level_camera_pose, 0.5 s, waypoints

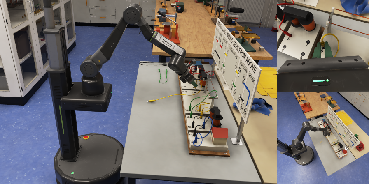R 371 754 1467, 63 74 23, 34 0 -94, 10. Base. Camera 854, 1 49 87, 100 -2 0
R593689617563574523534500406010 B500500500

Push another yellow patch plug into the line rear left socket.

R593692617563574523534500406000
